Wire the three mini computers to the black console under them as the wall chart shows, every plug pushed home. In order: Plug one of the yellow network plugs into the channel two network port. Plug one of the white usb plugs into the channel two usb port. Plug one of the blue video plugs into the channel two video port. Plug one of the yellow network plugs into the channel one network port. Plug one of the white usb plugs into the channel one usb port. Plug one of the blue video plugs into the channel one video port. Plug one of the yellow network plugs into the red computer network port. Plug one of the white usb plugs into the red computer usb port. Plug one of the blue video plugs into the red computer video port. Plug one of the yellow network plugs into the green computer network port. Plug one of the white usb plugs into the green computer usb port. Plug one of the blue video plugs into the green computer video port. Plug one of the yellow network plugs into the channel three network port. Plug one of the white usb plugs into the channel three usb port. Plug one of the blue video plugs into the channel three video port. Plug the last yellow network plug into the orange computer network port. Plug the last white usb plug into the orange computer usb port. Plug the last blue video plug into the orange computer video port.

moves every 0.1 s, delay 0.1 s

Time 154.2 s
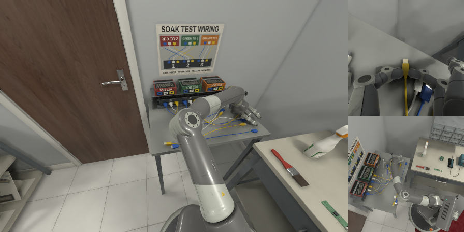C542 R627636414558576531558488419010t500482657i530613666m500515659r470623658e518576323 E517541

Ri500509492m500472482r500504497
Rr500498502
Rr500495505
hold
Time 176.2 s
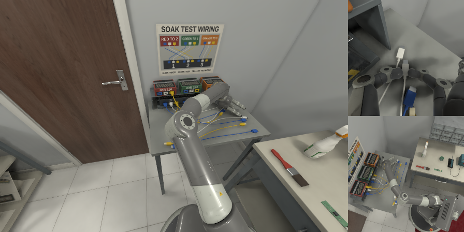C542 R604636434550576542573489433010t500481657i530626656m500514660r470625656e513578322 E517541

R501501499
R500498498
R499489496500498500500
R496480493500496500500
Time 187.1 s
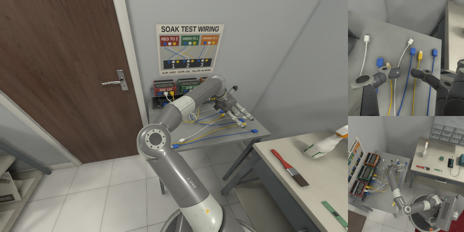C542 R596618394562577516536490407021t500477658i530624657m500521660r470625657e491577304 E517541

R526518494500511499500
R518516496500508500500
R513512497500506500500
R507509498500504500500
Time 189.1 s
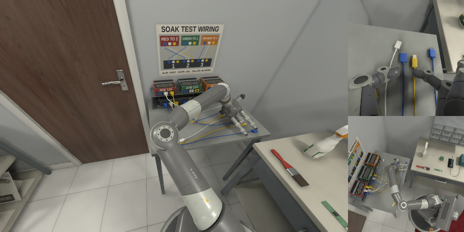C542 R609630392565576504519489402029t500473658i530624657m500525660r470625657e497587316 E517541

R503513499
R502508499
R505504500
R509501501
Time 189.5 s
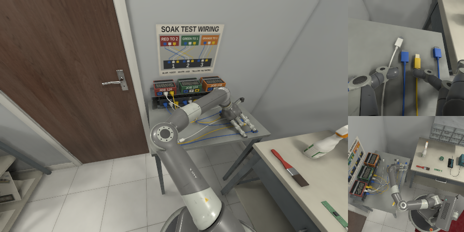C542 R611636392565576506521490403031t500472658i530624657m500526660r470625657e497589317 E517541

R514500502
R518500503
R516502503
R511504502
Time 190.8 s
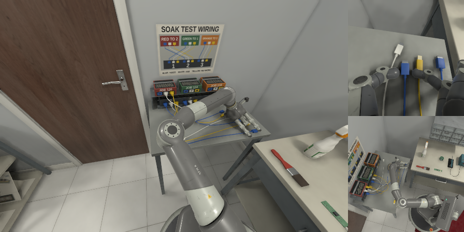C542 R619636395565576507521490403027t500474657i530624657m500524660r470624657e503588321 E517541

Rt500503500m500495500r500501499
Rt500503500m500495500
Rm500495500
Rt500503500m500500501
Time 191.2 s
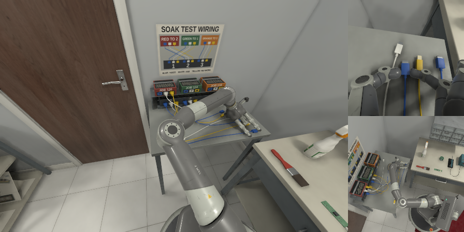C542 R619636395565576506521490403018t500477657i530624657m500518660r470624658e503588321 E517541

Rt500505498i500497502m500489495r500499501
Rt500513493i500493506m500478487r500496504
Rt500518490i500492506m500470480r500492507
Rt500519490i500492506r500490508
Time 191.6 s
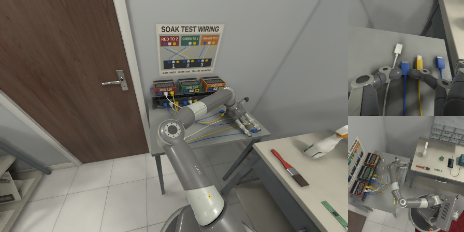C542 R619636395565576506521490403014t500478657i530620661m500516659r470624658e503589321 E517541

Ri500492506
R501505499i500492505r500490508
Rt500519489i500492505m500471481r500492506
Ri500492505
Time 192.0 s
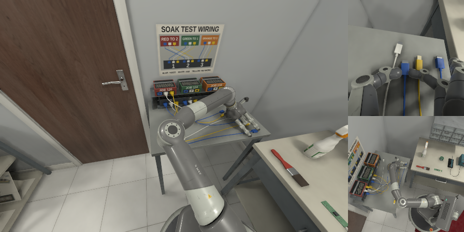C542 R619636395565576505521489403014t500478657i530610668m500516659r470621660e504589322 E517541

Ri500508495r500505495
Ri500516488r500507493
Ri500516488r500505495
Ri500512490r500500501
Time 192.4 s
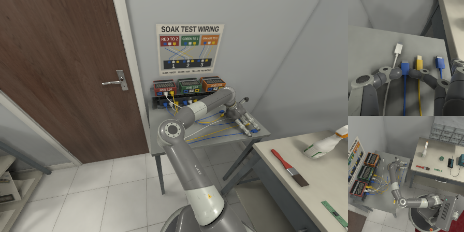C542 R619636395565576506521489403014t500479657i530617663m500516659r470625656e504589321 E517541

Ri500506495r500497503
Rr500498503
hold
hold
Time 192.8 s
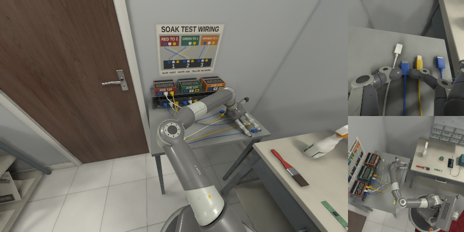C542 R619636395565576506521490403014t500479657i530625656m500516659r470625657e503588321 E517541

hold
hold
R501502499
R500499498
R498490497500500500500
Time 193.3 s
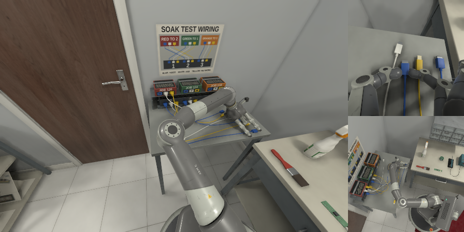C542 R618636394564576506521490403014t500479658i530625656m500515660r470624658e503588321 E517541

R493479497
R485471495500499500500r500502498e491500494
R478467492500498500500
R470468490500495500500
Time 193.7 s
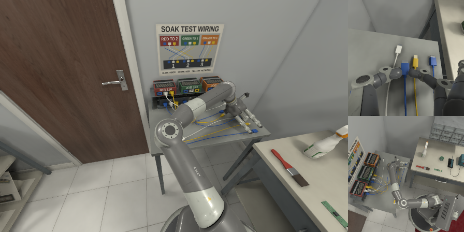C542 R613626393565576507522490403014t500479658i530625656m500515660r470623659e501585318 E517541

R465470489500492500500
R461474489500488500500
R458478488500485501500
R456480489501484501500
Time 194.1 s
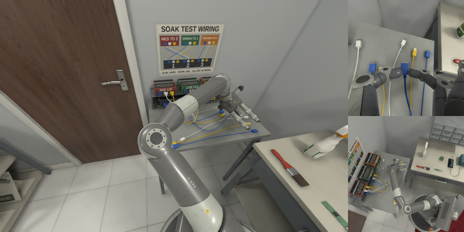C542 R597614389563576517537490408014t500479658i530625656m500515660r470623659e491576305 E517541

R456482490501483501500
R455485491500483501500
R454486492500483500500
R453488494500483500500
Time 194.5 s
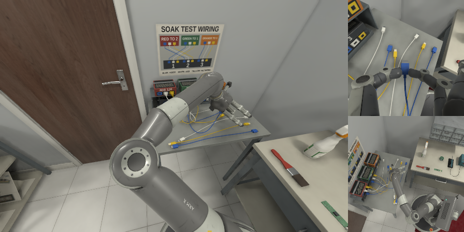C542 R576606386555576534560491421014t500479658i530625656m500515660r470623659e483567283 E517541

R453489495500483501500
R453491497500483501500
R452493500500483501500
R452494502500483501500
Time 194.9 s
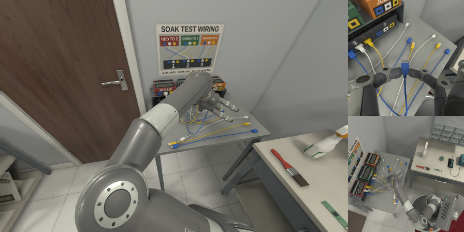C542 R554601385544576547579492440014t500479658i530625656m500515660r470623659e480561264 E517541

R452494503501482502500
R452495505501482502500
R452497507500483501500e498502501
R453499510500483501500e493509509
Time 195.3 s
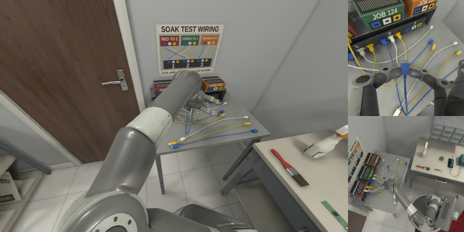C542 R532599388528577557593493463014t500479658i530625656m500515660r470623659e482556253 E517541

R453500512500482501500e490513515
R455500514500482501500e494509518
R455501516501482502500
R457502518501483502500
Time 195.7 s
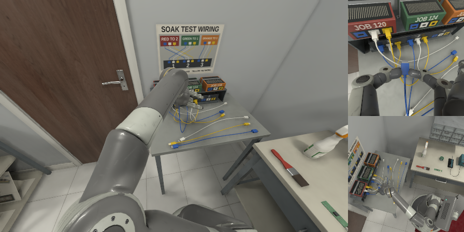C542 R510599395512577562599493489014t500479658i530625656m500515660r470623659e481557252 E517541

R458503519501485501500
R462504521500488501500e503504534
R467505522500491501500e501507537
R476504521501495501500e495515537
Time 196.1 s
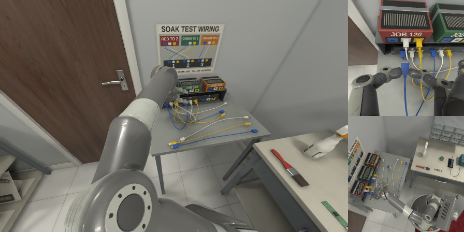C542 R491601405498578563599494510014t500479658i530625656m500515660r470623659e485553257 E517541

R482505518e490521535
R489505514e490521532
R494503511501500501500e492519529
R497501506e493517525
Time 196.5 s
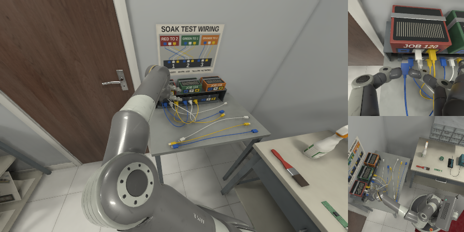C542 R483603413496578563599495513014t500479658i530625656m500515660r470623659e484556265 E517541

R498501502
R500500500
hold
hold
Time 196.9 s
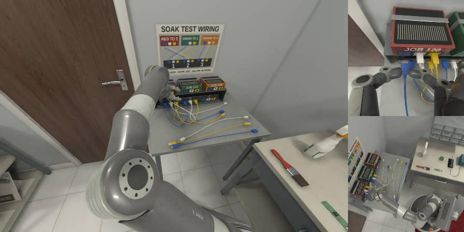C542 R482604415495577563599495513014t500479658i530625656m500515660r470623659e484557268 E517541

hold
hold
hold
R501497497
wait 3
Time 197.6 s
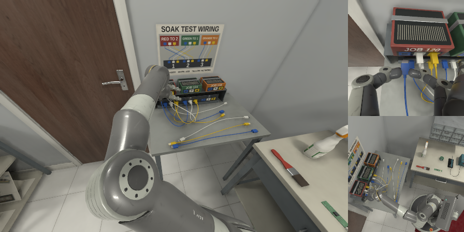C542 R482604415495577563599495513014t500479658i530625656m500515660r470623659e484557268 E517541

R500499500
R499498502
R498499506500499500500
R498499508
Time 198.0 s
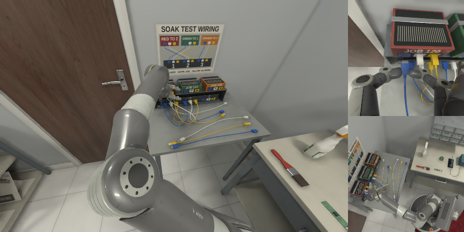C542 R482604416495577563599495513014t500479658i530625656m500515660r470623659e484557269 E517541

R499499508
R498498505
R500498502
R500499501
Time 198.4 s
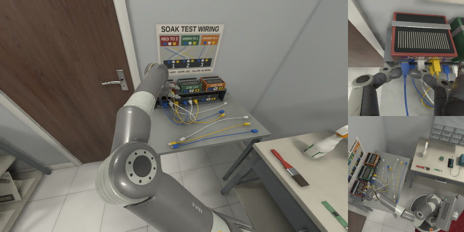C542 R481604420495578563599495514014t500479658i530625656m500515660r470623659e485559273 E517541

hold
R500499500
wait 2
R500499501
R500499503
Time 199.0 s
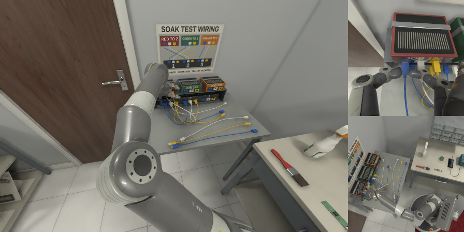C542 R481604420495578563599495514014t500479658i530625656m500515660r470623659e485559274 E517541

R499500504
R499501506
R499501506
R499502505
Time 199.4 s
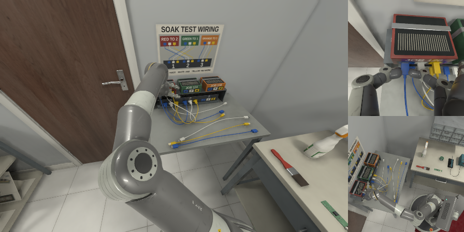C542 R481603422495578563599495514014t500479658i530625656m500515660r470623659e485559276 E517541

hold
hold
R499501503t500510495m500484492r500501499
R499501502t500500501m500499500r500501500
R500500501t500498500m500501500
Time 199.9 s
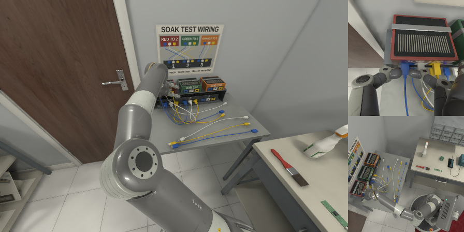C542 R481604422495578563599495514014t500479657i530625656m500516660r470623659e485560276 E517541

R500499499t500497500m500502500
R501499497t500496500m500504500
R501499496t500495500m500507501
Rt500497500i500500501m500507501r500501499
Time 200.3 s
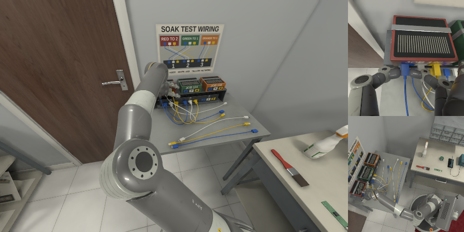C542 R481603422495578563599495514018t500476658i530625656m500517659r470623658e485559275 E517541

Rt500500501m500507501
Rr500501499
Rt500501500r500501499
Rm500504501
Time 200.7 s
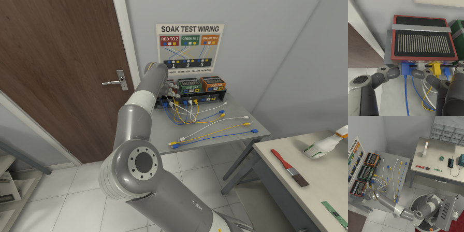C542 R481603422495578563599495514026t500474658i530624657m500523659r470624658e485559275 E517541

R501498498
R501495497m500503502
R503490494501501500500
R506486490501502500500m500499500
R514485486501504500500m500497499
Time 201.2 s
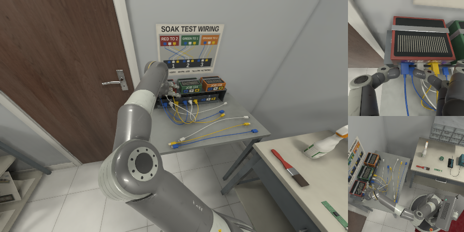C542 R481601421496577563599495513029t500474658i530624658m500526661r470624657e485559274 E517541

R523487484501507500500
R532492483500510499500e490514505
R539497484500513499500m500499500e487517508
R544502486500514499500m500499500e488517511
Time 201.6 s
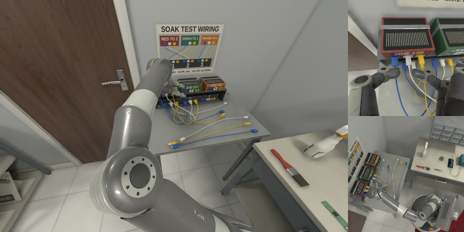C542 R491597415502577564600495503027t500474658i530623658m500524660r470624657e485557269 E517541

R547505488500514499500e489518515
R547507490500514499500
R546508491500514499500
R546509492500514498500
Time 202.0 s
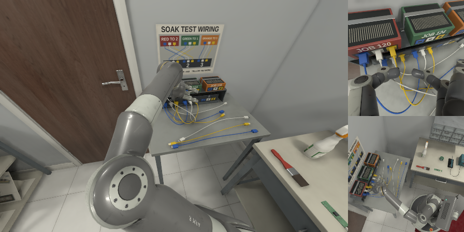C542 R514600410518577561598494479026t500474658i530623658m500523660r470624657e481560268 E517541

R547510493500514498500
R546511494500514499500
R547511494500514499500
R546512494500513499500
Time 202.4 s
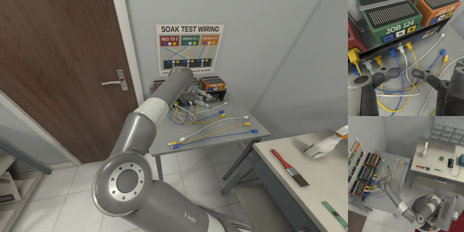C542 R532604407530577557592493461026t500474658i530623658m500523660r470624657e480563272 E517541

R546513494500513499500
R545513494500514499500
R545515494500514498500
R545516495500514498500
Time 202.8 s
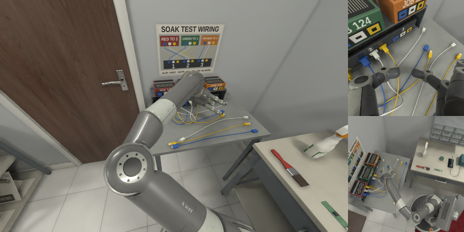C542 R553610405542577549581492442026t500474658i530623658m500523660r470624657e480568281 E517541

R544517496500514499500
R540518496500513500500
R536519496500511499500
R529519496499510499500
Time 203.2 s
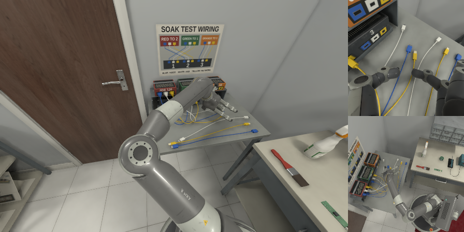C542 R572618403552576538567491427026t500474658i530623658m500523660r470624657e482575293 E517541

R522518497500509499500
R515515497500506499500
R509511497500504500500
R506507498
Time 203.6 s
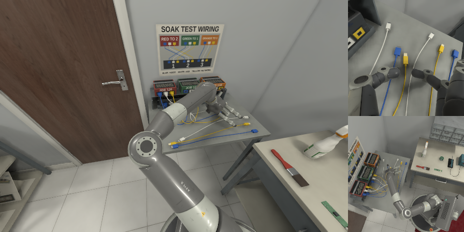C542 R583626402558576530557489419026t500474658i530623658m500523660r470624657e484582301 E517541

R503504499500501500500
hold
hold
hold
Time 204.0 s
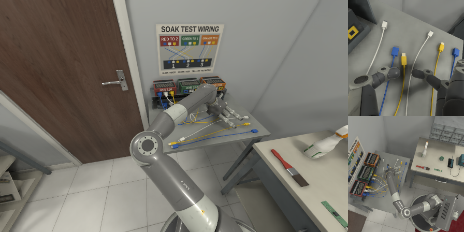C542 R584628402558576529555489417026t500474658i530623658m500523660r470624657e485584302 E517541

hold
R501500499
R501501500
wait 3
R504502500m500501500
R508505503500499500500e502515511
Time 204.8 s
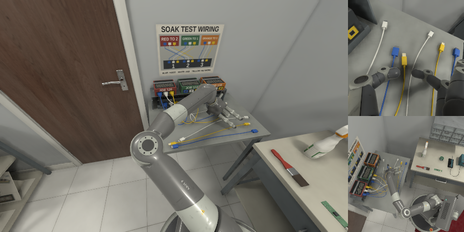C542 R584628402558576529555489417026t500474658i530623658m500523660r470624657e485584302 E517541

R513509506500498500500
R515512508500497500500
R513512506501497500500
R508511502
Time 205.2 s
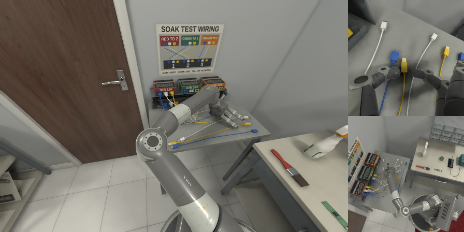C542 R589632406558576530557489419026t500474658i530623658m500524660r470624657e487585306 E517541

R503510500
R501509499
R500506499
R500505498
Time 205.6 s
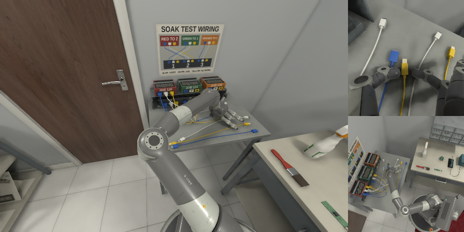C542 R591636407557576531558490419026t500475657i530623658m500524660r470624657e488586308 E517541

hold
R501504498t500499501
hold
Rt500499502
Rt500503501m500496500
Rt500504501m500495500
Rm500495500
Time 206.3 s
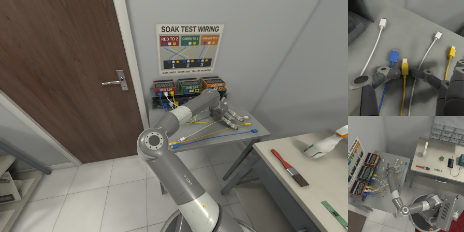C542 R591636407557576532558490419025t500475657i530623658m500523660r470625657e488586308 E517541

Rt500503501m500495500
Rt500503501m500495500
Rm500495500
Rt500503500m500495500
